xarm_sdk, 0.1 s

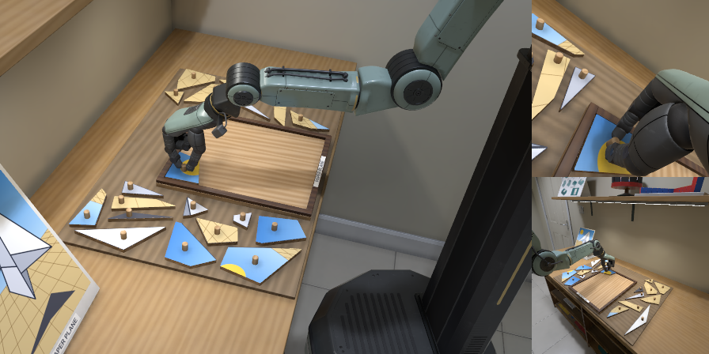R 669 -50 52, 0 0 -100, 92 -39 0, 0, tips 20 42 149, 22 69 150, 8 53 80, -14 50 72. Base. Camera 624 994 895, -11 -76 -64, -99 7 8
arm.set_servo_cartesian([668.9, -49.5, 52.2, -180.0, 0.0, 67.3])
arm.set_gripper_position(0)
arm.move_thumb(20.0, 42.5, 148.8)
arm.move_index(21.7, 69.2, 150.4)
arm.move_middle(8.3, 53.3, 79.8)
arm.move_ring(-13.7, 49.7, 71.6)
base.move(0.0, 0.0, 0.0)

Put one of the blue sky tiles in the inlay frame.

arm.set_servo_cartesian([671.4, -48.1, 51.1, -180.0, -0.1, 67.3])
arm.set_gripper_position(2)
arm.move_thumb(21.0, 48.5, 147.1)
arm.move_index(22.4, 63.7, 149.2)
arm.move_middle(8.2, 53.3, 80.5)
arm.move_ring(-13.7, 49.7, 71.5)
base.move(-0.1, 0.0, 0.0)
